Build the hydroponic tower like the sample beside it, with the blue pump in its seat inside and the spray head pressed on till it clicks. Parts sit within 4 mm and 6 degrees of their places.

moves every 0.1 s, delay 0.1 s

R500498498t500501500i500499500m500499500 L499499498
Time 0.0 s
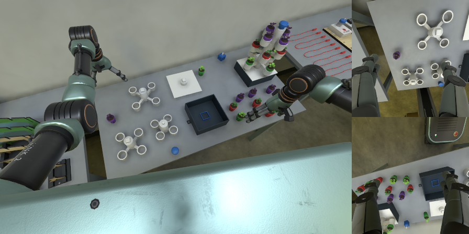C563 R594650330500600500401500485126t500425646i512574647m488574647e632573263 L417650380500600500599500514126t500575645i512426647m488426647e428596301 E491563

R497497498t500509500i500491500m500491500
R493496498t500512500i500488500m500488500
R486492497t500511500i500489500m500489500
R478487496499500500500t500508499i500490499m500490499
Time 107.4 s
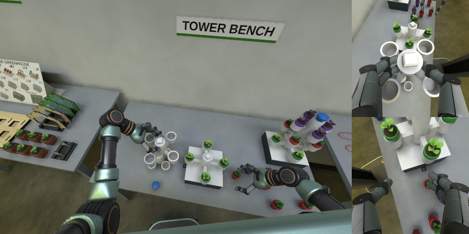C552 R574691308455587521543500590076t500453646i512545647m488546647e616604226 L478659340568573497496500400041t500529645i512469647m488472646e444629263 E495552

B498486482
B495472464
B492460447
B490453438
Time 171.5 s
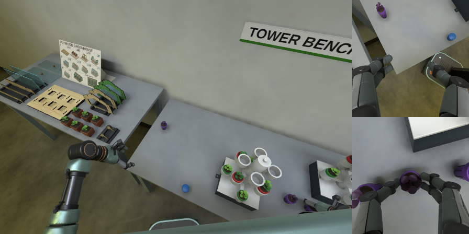C552 R670723283520594527580500440040t500471645i512528646m488528646e613609238 L439679332541587528557500418075t500547645i512455647m488454647e419632236 E495552

R500487500t500509498m500494499
R498477503501498500500
R496468508501494500500
R490461521501487500500i500493499m500493499
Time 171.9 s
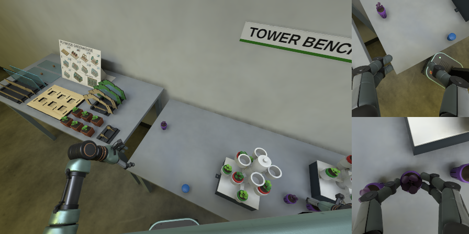C552 R670717284520594528581500442039t500472645i512528646m488528646e617604234 L439679332541587528557500418075t500547645i512455647m488454647e419632236 E495552

R483459533501480499500
R476461544501473499500
R472465548501470500500
R470468549501468501500
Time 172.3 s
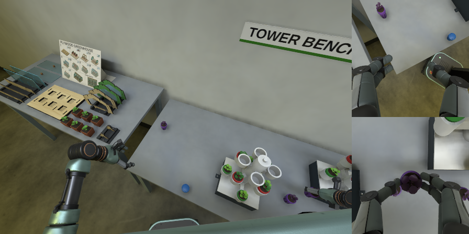C552 R663701299511593534595500469039t500472645i512528647m488528647e626590232 L439678332541587528557500418075t500547645i512455647m488454647e419632236 E495552

R468470547501468500500
R465469546501467500500
R464467543501466500500
R463465540501465501500
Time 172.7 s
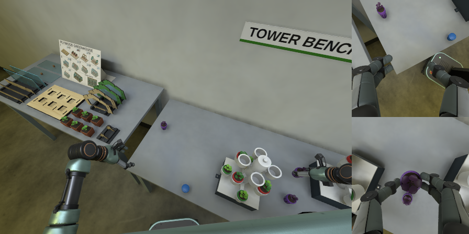C552 R649689318495593536599500515039t500472645i512528647m488528647e630583240 L439679332541587528557500418075t500547645i512455647m488454647e419632236 E495552

R462464537501465501500
R460462533501465501500
R461461528501465500500
R461460522500465500500
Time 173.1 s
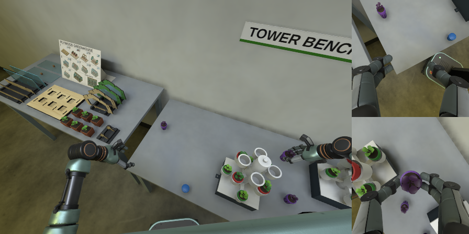C552 R635677332479593531583500555039t500472645i512528647m488528647e631582247 L439679332541587528557500418075t500547645i512455647m488454647e419632236 E495552

R461459518500464500500
R461459513500464500500
R462459507500464500500
R463460500500465500500
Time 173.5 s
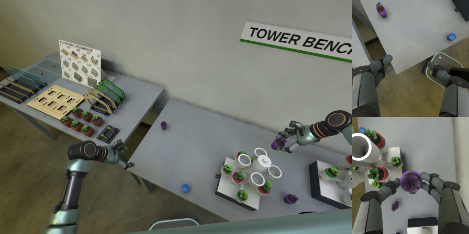C552 R617658340466593515540500592039t500472645i512528647m488528647e630584254 L439679332541587528557500418075t500547645i512455647m488454647e419632236 E495552

R464460495500465500500
R466462488500466500500
R467465482500465499500
R469476477500468499500
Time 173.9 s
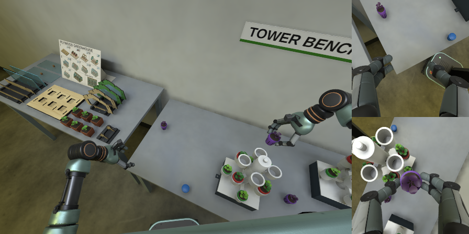C552 R603643337464593497492500600039t500472645i512528647m488528647e628587259 L439679331541587528557500418075t500547645i512455647m488454647e419632235 E495552

R471486474500470499500
R479503478500479499500
R486515484500488500500
R493516491500495500500
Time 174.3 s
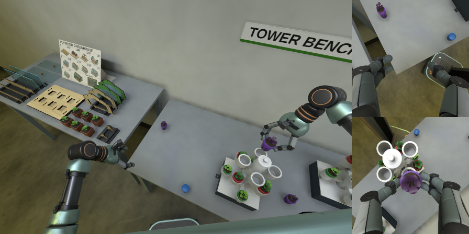C552 R593640329469594485456500590039t500472645i512528647m488528647e627588260 L439679332541587528557500418075t500547645i512455647m488454647e420632236 E495552

R498509496
R500503499
hold
hold
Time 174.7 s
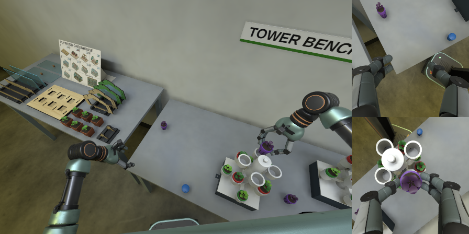C552 R592644327470594484453500588039t500472645i512528647m488528647e625592258 L439679332541587528557500418075t500547645i512455647m488454647e419632235 E495552

hold
R498504498
R498510498
R498515498
R499517498
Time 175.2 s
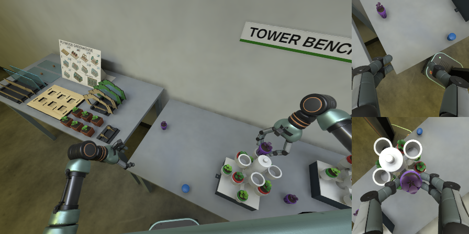C552 R592646327469594484454500589039t500472645i512528647m488528647e624594258 L439679332541587528557500418075t500547645i512455647m488454647e419632236 E495552

R499516498
R499513498
R500508499
R500504499
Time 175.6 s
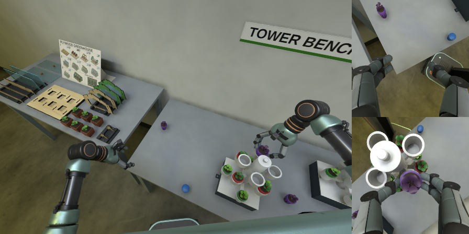C552 R592653327470594484454500589039t500472645i512528647m488528647e621599257 L439679332541587528557500418075t500547645i512455647m488454647e419632235 E495552

hold
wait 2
R499498499t500504499i500497499m500497499
R499496499t500501500i500499500m500499500
R499492499t500498500i500502500m500502500
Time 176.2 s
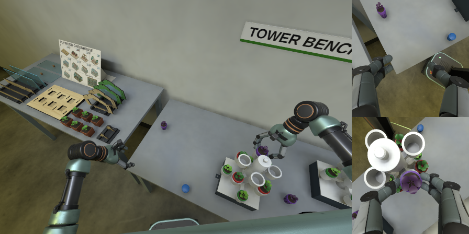C552 R592654327470594484454500589039t500472645i512528647m488528647e621600257 L439679332541587528557500418075t500547645i512455647m488454647e419632235 E495552

R500486499t500497500i500503500m500503500
R504477501500502500500t500496500i500504500m500504500
R511473505499506500500t500492500i500508500m500508500
R526489507498516500500t500485500i500514500m500514500
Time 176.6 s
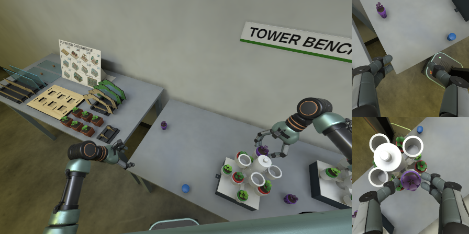C552 R593649327470594484454500589045t500469645i512531647m488531647e624596258 L439679332541587528557500418075t500547645i512455647m488454647e419632235 E495552

R540511506498525500500
R545531498498529499500
R543542489497528498500
R538546481497526497500
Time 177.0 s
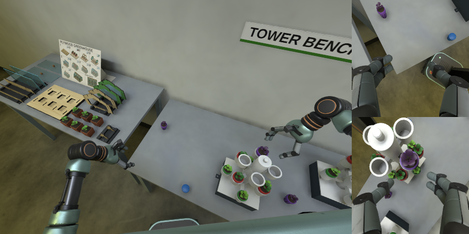C552 R604649330466594490478503597070t500456645i512543647m488542647e629586256 L439679332541587528557500418075t500547645i512455647m488454647e420632235 E495552

R537547477498525496500
R534545474498523495500
R533545471498522495500
R533545467498521494500
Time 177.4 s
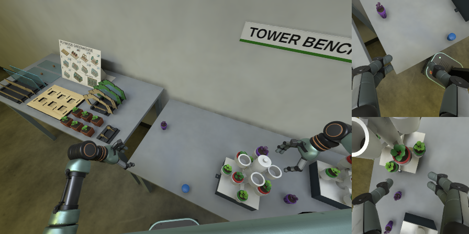C552 R622671322469595499518507598073t500454645i512544647m488544647e630584250 L439679332541587528557500418075t500547645i512455647m488454647e419632236 E495552

R533543465499521494500
R532540464499520494500
R531540463499519493500
R527537464499518493500
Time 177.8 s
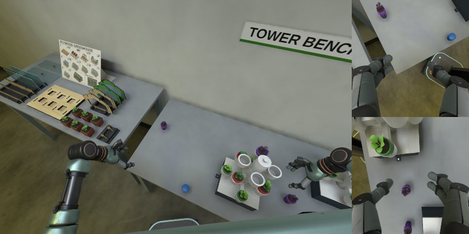C552 R636689308476597505547507588073t500454645i512544647m488544647e629587243 L439679332541587528557500418075t500547645i512455647m488454647e419632236 E495552

R524534466500516493500
R518527474500512494500
R512521482500509495500
R506513490500505497500
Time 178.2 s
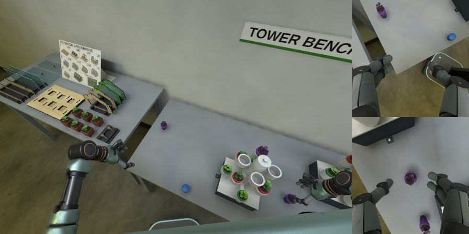C552 R647704295487599509566502575073t500454645i512544647m488544647e625594238 L439679332541587528557500418075t500547645i512455647m488454647e419632236 E495552

R502507495500502498500
hold
R499500499
R499499500
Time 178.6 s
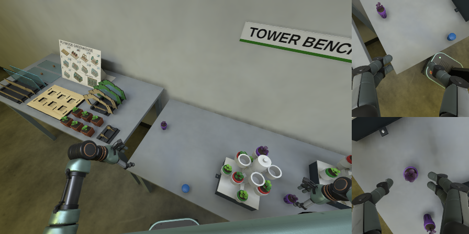C552 R649708292490599509570500572073t500454645i512544647m488544647e623597237 L439679332541587528557500418075t500547645i512455647m488454647e419632236 E495552

hold
R499500499t500505500i500496500m500496500
R499506499i500495500m500495500
R499514499501500500500t500505500
